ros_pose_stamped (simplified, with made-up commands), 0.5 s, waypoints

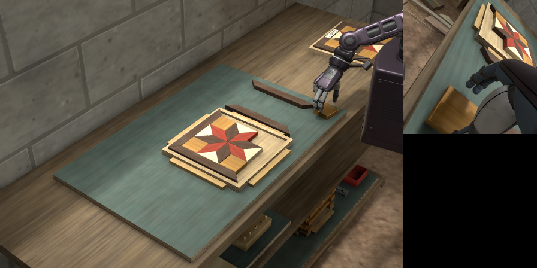R 305 -295 875, 0 1 -100, 33 94 0, 64, tips 13 1 105, 20 77 105, 5 77 106, -8 34 55, -18 33 50. Base. Camera -115 1262 1924, 39 -70 -60, -88 -48 -1
pose: {position: {x: 0.3053, y: -0.2948, z: 0.8745}, orientation: {x: -0.170, y: -0.986, z: -0.002, w: 0.001}}
gripper: {position: 0.0639}
thumb: {thumb_x: 0.0125, thumb_y: 0.0008, thumb_z: 0.1047}
index: {index_x: 0.0197, index_y: 0.0772, index_z: 0.1053}
middle: {middle_x: 0.0055, middle_y: 0.0774, middle_z: 0.1057}
ring: {ring_x: -0.0080, ring_y: 0.0335, ring_z: 0.0555}
little: {little_x: -0.0180, little_y: 0.0329, little_z: 0.0498}
base: {forward: 0.0000, left: 0.0000, turn_left: 0.000}

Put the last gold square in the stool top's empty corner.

pose: {position: {x: 0.3048, y: -0.2952, z: 0.8555}, orientation: {x: -0.169, y: -0.986, z: -0.002, w: 0.001}}
gripper: {position: 0.0638}
thumb: {thumb_x: 0.0126, thumb_y: 0.0008, thumb_z: 0.1047}
index: {index_x: 0.0197, index_y: 0.0774, index_z: 0.1053}
middle: {middle_x: 0.0054, middle_y: 0.0776, middle_z: 0.1057}
little: {little_x: -0.0183, little_y: 0.0332, little_z: 0.0494}
